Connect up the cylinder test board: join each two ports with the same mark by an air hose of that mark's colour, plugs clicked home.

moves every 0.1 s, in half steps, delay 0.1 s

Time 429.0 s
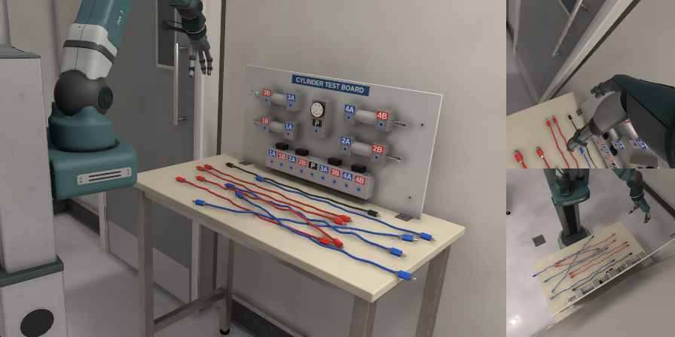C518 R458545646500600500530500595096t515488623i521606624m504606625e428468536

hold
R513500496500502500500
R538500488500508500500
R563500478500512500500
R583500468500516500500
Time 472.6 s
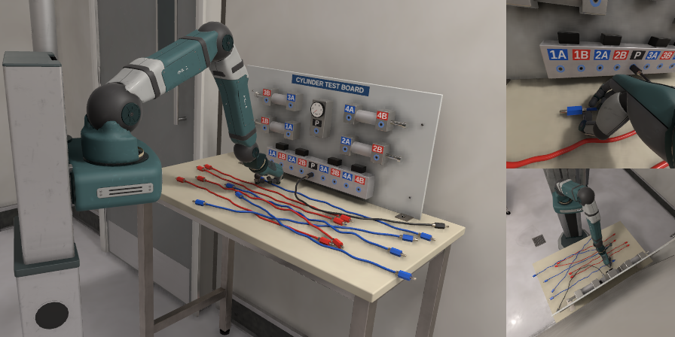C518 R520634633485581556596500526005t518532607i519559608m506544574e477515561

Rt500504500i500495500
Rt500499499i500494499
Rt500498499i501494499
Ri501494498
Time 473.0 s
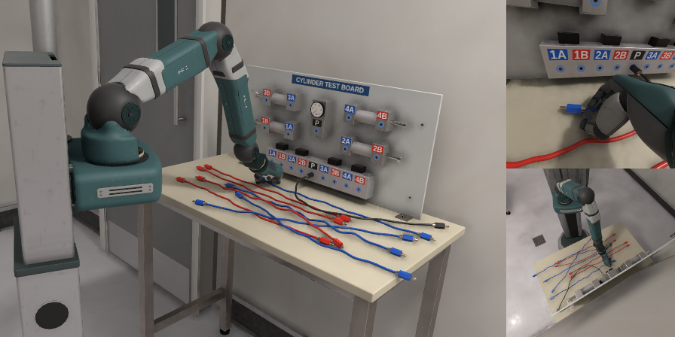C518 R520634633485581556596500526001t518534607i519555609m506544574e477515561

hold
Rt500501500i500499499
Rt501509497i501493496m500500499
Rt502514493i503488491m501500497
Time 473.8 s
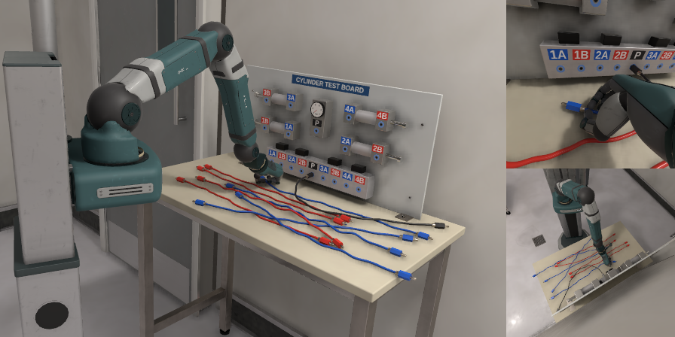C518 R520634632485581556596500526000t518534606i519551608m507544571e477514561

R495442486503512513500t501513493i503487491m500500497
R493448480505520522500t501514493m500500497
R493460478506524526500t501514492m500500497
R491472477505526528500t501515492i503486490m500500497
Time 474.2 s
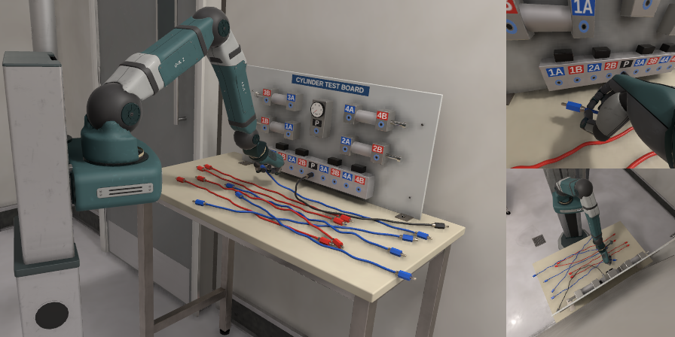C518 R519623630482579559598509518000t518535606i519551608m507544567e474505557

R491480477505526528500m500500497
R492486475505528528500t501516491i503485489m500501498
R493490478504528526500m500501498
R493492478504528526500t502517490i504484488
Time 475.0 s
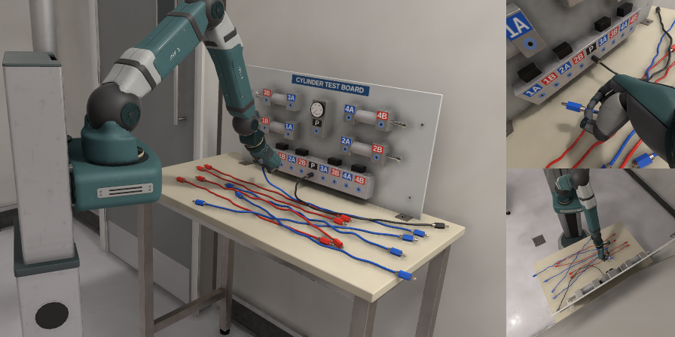C518 R516617622480567572589543484000t518535606i519551608m507545562e471495551

R506508491502530523500t502519489
R510512494502532523500t502519488i504482486
R515518498500532523500t502520488
R523520508501530521500i504481485
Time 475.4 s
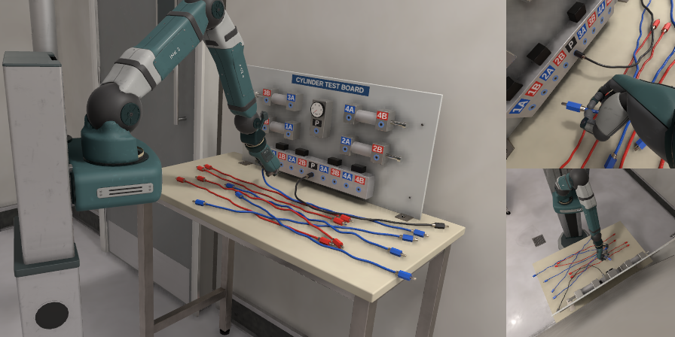C518 R517618620486562577574558467000t518535606i519551608m507545562e472496551

R535518523499528518500t502521487
R545516534500524515500i505480484
R546510538500514508500t503522486
R537504534500506502500t503524484i505478481
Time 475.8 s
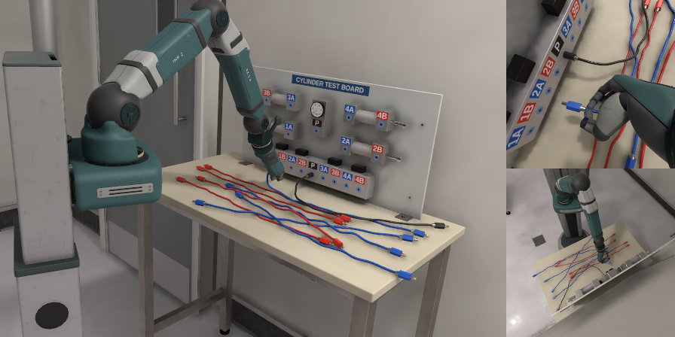C518 R524622624494560580554569452000t518535606i519550608m507545562e475502554

R520498519500502500500
Rt503525483
hold
R500500498i505478480
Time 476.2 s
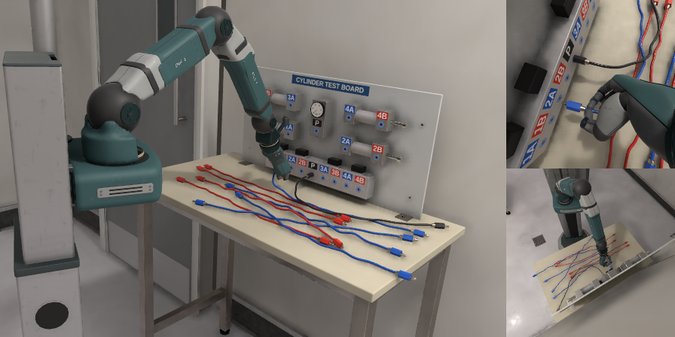C518 R529623629495560580552570450000t518535606i519550608m507545562e476505556

hold
R502502500500502500500
R506506501501506502500
R508508502501508504500
R508508502499506504500
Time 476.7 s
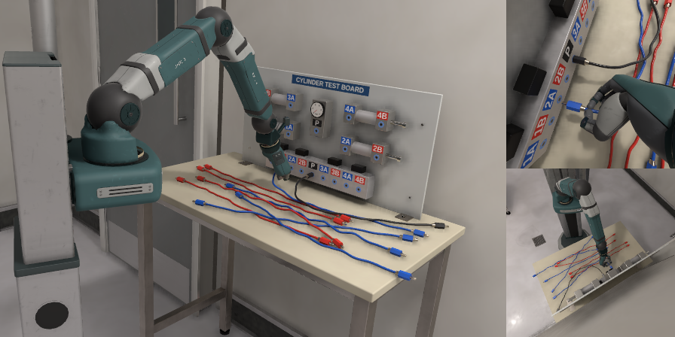C518 R530623629497560580551570450000t518535606i520550608m507545562e477506556

R505504503
R507500506
R507498506
R505500503
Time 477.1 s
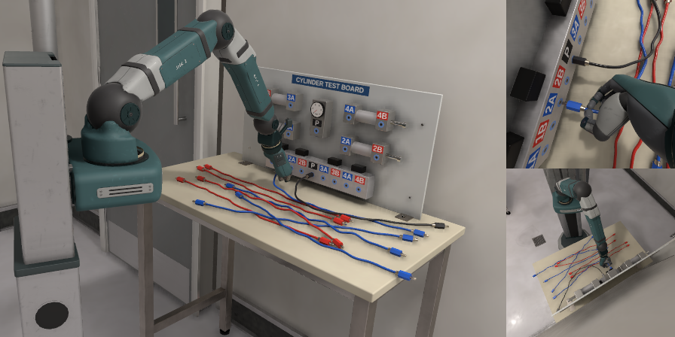C518 R531624630498560580548571448000t518535606i520550608m507545562e478508557

R505500503
R507500506
R507500506
R505500505
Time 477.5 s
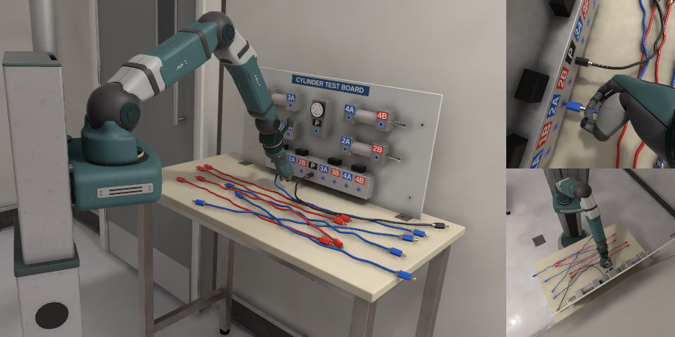C518 R532624631498560580548571448000t518535606i520550608m507545562e478509557

hold
hold
R507498506
R510496511
R513498514
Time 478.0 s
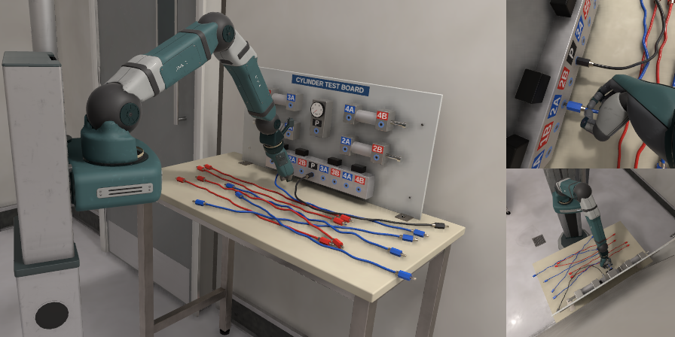C518 R532624631498560580548571448000t518535606i520550608m507545562e478509557

R513500514
R515498516
R517498521
R521498524
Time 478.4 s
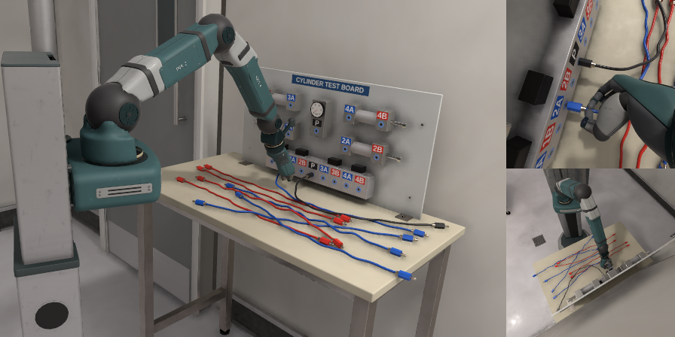C518 R533624632497560580548571448000t518536606i520550607m507545562e479510557

R524498527
R526498529
R528498530
R525498525
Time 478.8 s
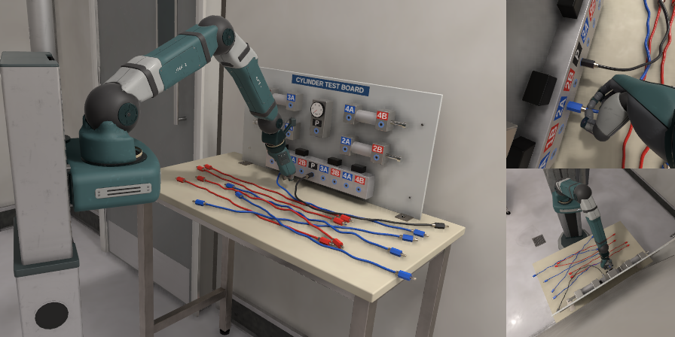C518 R534624633497560580548571448000t518536605i520550607m507545562e479511558

R523498524
R513498514i505478482
R503498503
R498500500
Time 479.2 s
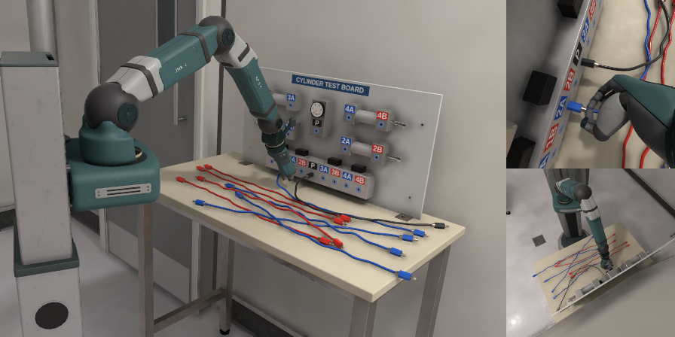C518 R534624633498560580549571448000t518536606i520550607m507545562e479511558

R496500499i505477480
hold
R500500500
Rt503525482
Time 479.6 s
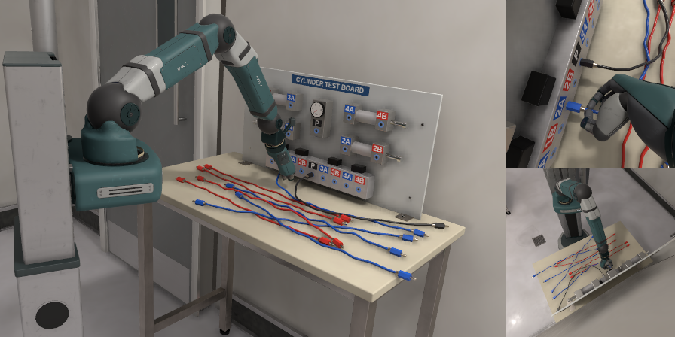C518 R534624633498560580548571448000t518535607i520550608m507545562e479510557

hold
Rt503525483
Rt502517489i503486488m500499503
Rt500502498i499505497m500498507
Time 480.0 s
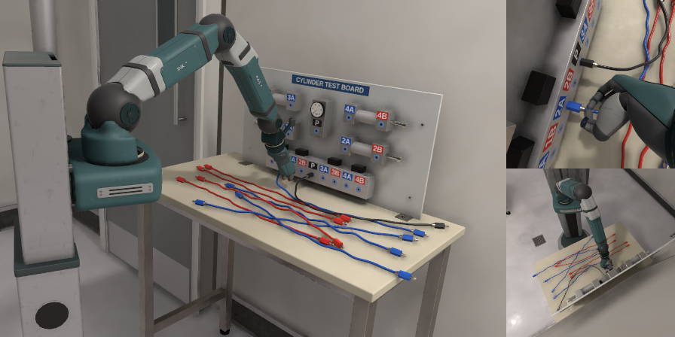C518 R534624633498560580548571448000t518535607i520550608m507545562e478510557

Rt499489500i497520500m500500508
Rt499487501i497522500m500500509
Rt499485500
Rt499493500i499506500
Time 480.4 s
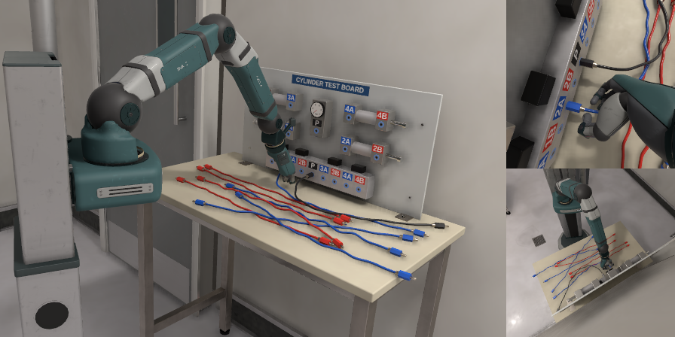C518 R534624633498560580548571448016t517525607i517569608m507544572e478510557

Rt500498500m499500502
R499498496t500501500
R497486481500502500500
R491470463
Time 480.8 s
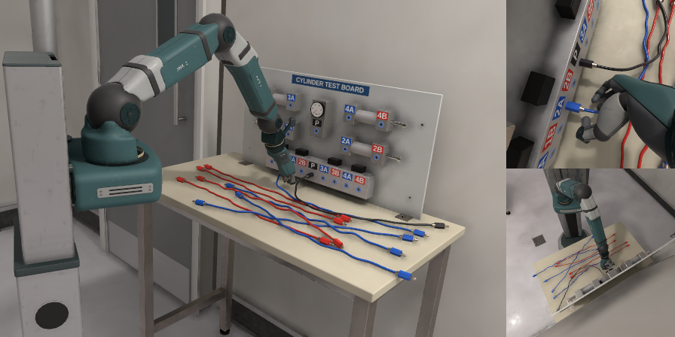C518 R534623632498560580548571448021t517521607i517572608m506543575e478510557

R474456448500500498500
R456452448501494496500
R444458469500484492500
R441466497499472487500m500500499
